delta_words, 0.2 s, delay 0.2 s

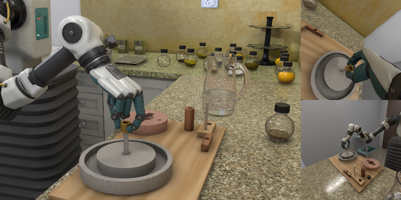R -54 276 702, 0 100 0, 89 0 -45, 17, tips 15 31 124, 24 63 125, 7 63 125, -10 43 56, -22 42 51. Base. Camera 404, 0 30 95, 100 -1 0

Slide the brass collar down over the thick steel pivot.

R down 8 close 15t501510497i499496499m500496499r500500500l501500500 B500500500
